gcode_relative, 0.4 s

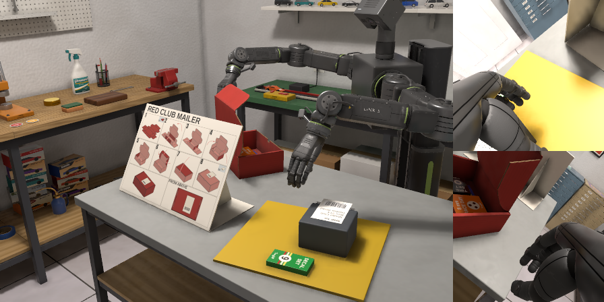R 607 -207 162, -7 14 -99, 62 78 7, 19, tips 13 23 105, 18 55 105, 3 55 105, -10 56 102, -23 58 92. L 428 517 139, 0 -14 -99, -69 -72 10, 74, tips 12 4 105, 17 -83 106, 3 -82 106, -11 -83 102, -24 -83 88. Base. Camera 613 1641 645, 1 -93 -36, -100 0 -4

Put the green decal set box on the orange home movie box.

T1 G91 G1 X0.3 Y0.3 Z-0.2
T2 G91 G1 X37.1 Y114.0 Z-6.3 A2.5 B-2.3 C8.7 S74.5
